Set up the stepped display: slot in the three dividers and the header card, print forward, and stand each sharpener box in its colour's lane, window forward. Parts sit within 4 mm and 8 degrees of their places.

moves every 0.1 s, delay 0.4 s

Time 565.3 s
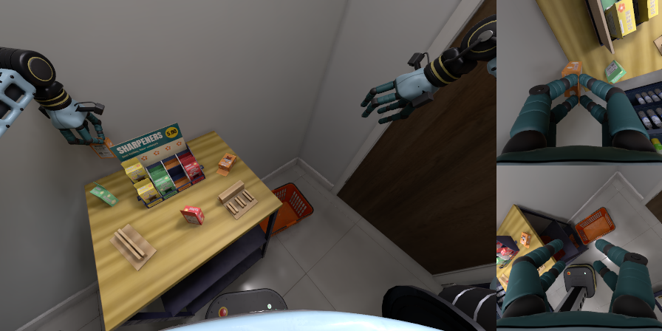C549 R592570364471588536594533496045t519470631i519530632m481530631r481470631e623544272 L382586355491599511506512401000t519506631i519492631m481492631r481508631e390549275

L533468504496539502500
L535472503496539502500
L537475502496539502500
L540481501496539501500
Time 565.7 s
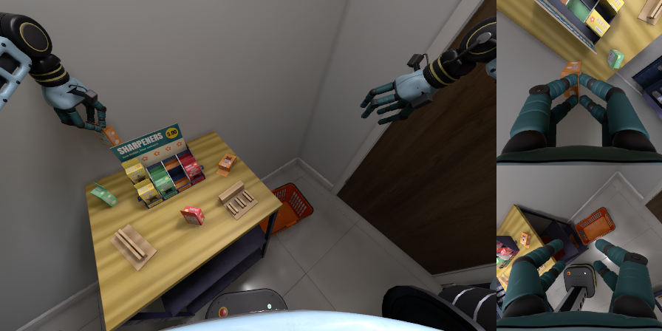C549 R592570363471588536594533496045t519470631i519530632m481530631r481470631e623545271 L389575357492599509467506406000t519506631i519492631m481492631r481508631e393545279

L542487500496539501500
L543494498496539501500e514492507
L543501496497540501500e509493504
L541510493497540500500
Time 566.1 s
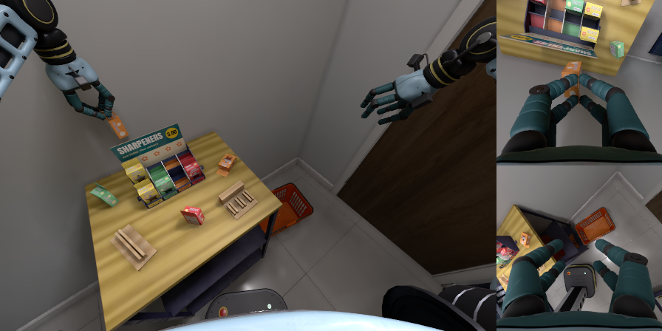C549 R592570363471588536594533496045t519470631i519530632m481530631r481470631e622545271 L402565358494600507425500434000t519506631i519492631m481492631r481508631e400539284

L538518491497540500500
L533527489496540499500
L529533489497540499500
L524537489497540499500
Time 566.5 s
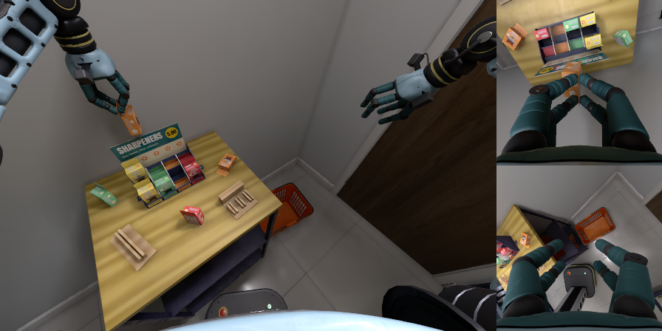C549 R592570363471588536594533496045t519470631i519530632m481530631r481470631e622544271 L416562358495600506404497473000t519506631i519492631m481492631r481508631e403536286

L519540489497540499500
L515540489498539499500e493518497
L512540490498537499500e494517497
L509537491498534499500e495515497
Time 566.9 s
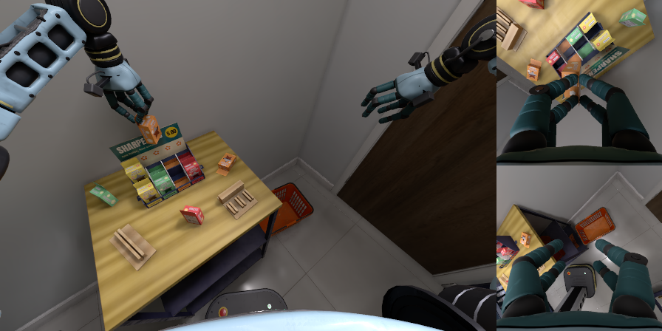C549 R592569363471588536594533496045t519470631i519530632m481530631r481470631e622544272 L426569356497600504401496513000t519506631i519492631m481492631r481508631e402540286

L506535492498529499500e496515498
L504532494499524499500e497513498
L502531495499518499500
L501528496500512499500
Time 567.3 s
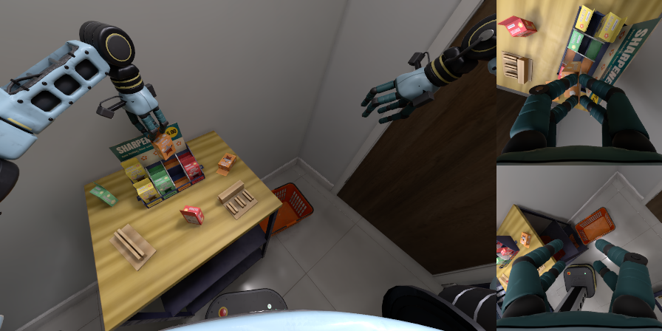C549 R592570363471588536594533496045t519470631i519530632m481530631r481470631e622544272 L432582353499600502416498555000t519506631i519492631m481492631r481508631e400546285

L501524497500508500500
L500519498
L500514498
L500509498
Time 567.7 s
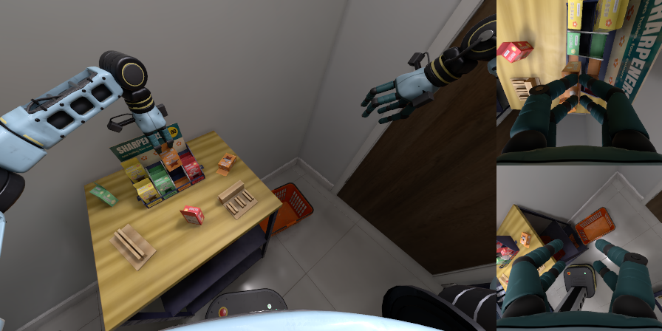C549 R592570363471588536594533496045t519470631i519530632m481530631r481470631e622544272 L434595351500600500438500578000t519506631i519492631m481492631r481508631e398552284

hold
hold
hold
hold
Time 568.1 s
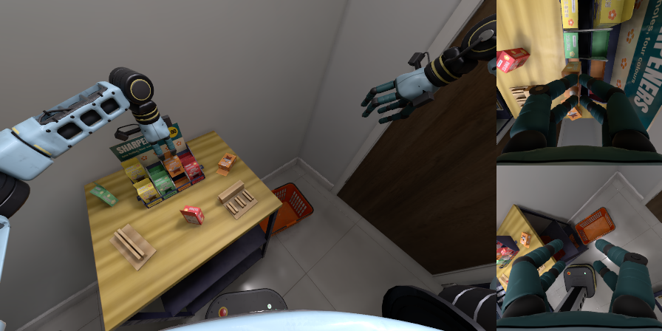C549 R592570363471588536594533496045t519470631i519530632m481530631r481470631e622544272 L435601351500600500442500582000t519506631i519492631m481492631r481508631e398554283

L499500499499500499500
L499501499498501499500
L499505499496501498500
L499510499496501498500
L499517498496500498500
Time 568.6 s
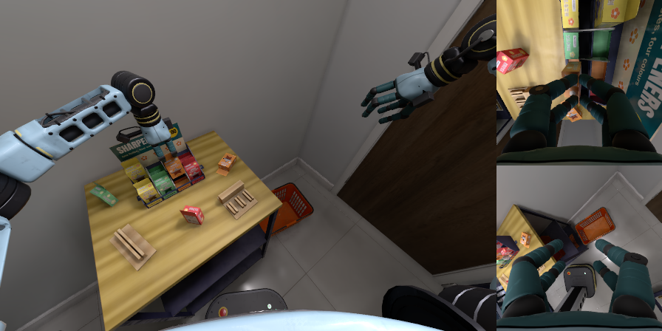C549 R592570363471588536594533496045t519470631i519530632m481530631r481470631e622544272 L435602350500600500442500582000t519506631i519492631m481492631r481508631e398554283

L499522498
L499521498
L499516499
hold
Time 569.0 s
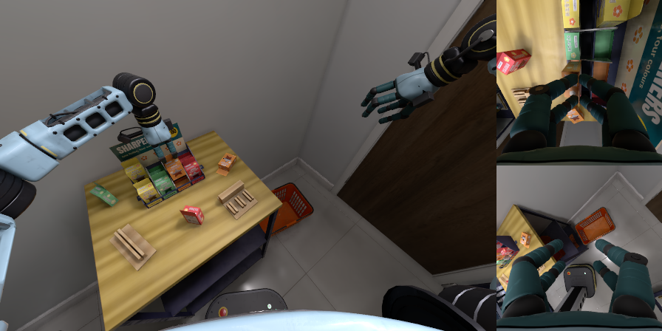C549 R592570363471588536594533496045t519470631i519530632m481530631r481470631e622544272 L435604350502600496443504582000t519506631i519492631m481492631r481508631e399555284

hold
hold
hold
L499501499
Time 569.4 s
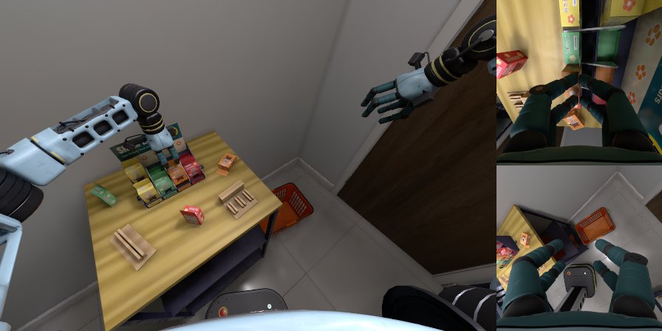C549 R592570363471588536594533496045t519470631i519530632m481530631r481470631e622544272 L435611350502600495443506582000t519506631i519492631m481492631r481508631e400558284

L500503498500501500500
L500507498
L500510498
L500511499
L499512499
L499510499
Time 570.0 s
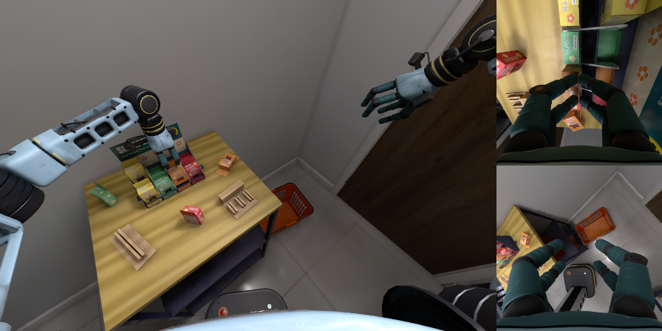C549 R592570363471588536594533496045t519470631i519530632m481530631r481470631e622544272 L435612350502600495443506582000t519506631i519492631m481492631r481508631e400559284

L499507498
L500503499500500500500
hold
hold
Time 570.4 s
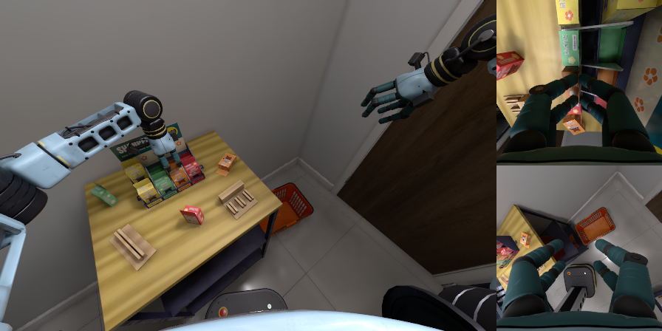C549 R592570363471588536594533496045t519470631i519530632m481530631r481470631e622544272 L435615350502600494443506582000t519506631i519492631m481492631r481508631e400560284

hold
Li500505498m500501499r500498499
Lt500499500i500502500m500501500r500499500
Lt500501500i500499500m500499500r500501500
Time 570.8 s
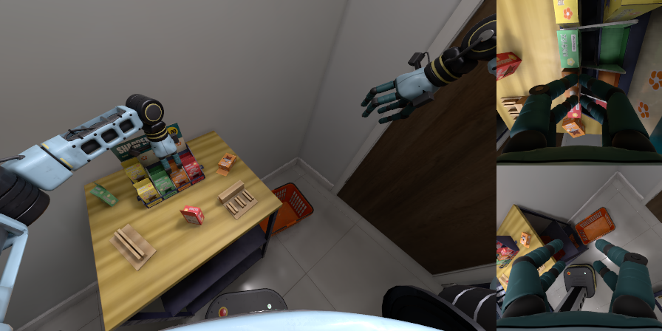C549 R592570363471588536594533496045t519470631i519530632m481530631r481470631e622544272 L435617350502600494443506582000t519506631i519492631m481492631r481508631e400561284

Lt500503500i500497500m500497500r500503500
Lt500505500i500495500m500495500r500505500
Lt500508499i500493499m500494500r500507500
Li500496499m500496500r500504500
hold
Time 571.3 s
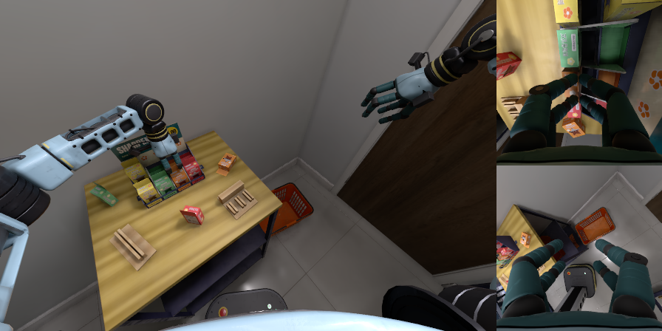C549 R592570363471588536594533496045t519470631i519530632m481530631r481470631e622544272 L435617350502600494443506582000t519507632i519491632m481492631r481508631e400561284

Lt500501500r500501500
L499498498
L499495498
L499489498
